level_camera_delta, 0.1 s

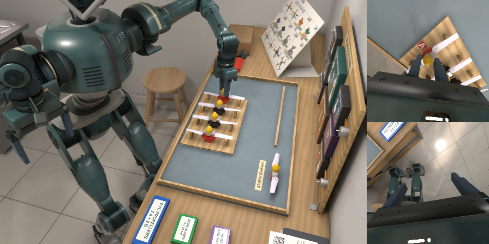R -342 530 554, 0 100 0, -66 0 -75, 110. L 142 739 1061, 0 100 1, 32 1 -95, 30. Base. Camera 1589, -2 65 76, 100 3 0

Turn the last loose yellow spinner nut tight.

R500500500 L500500500500487500470 B500500500
